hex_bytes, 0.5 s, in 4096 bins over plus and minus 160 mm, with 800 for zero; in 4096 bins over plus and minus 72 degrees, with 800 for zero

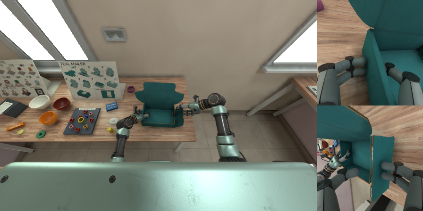R 149 627 354, -66 74 14, 75 66 2, 45, tips 0 -31 130, 12 30 131, -12 31 130. L -107 716 398, 38 62 69, 93 -24 -30, 15, tips 0 16 128, 12 -16 128, -12 -16 129. Base. Head 0 57. Camera 738, 0 84 54, 100 0 0

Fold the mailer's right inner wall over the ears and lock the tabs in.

7F460090FA1982A7C8A618008008008008008008007FD80F800800800800800800E10800800800800800800800800800800800800800800
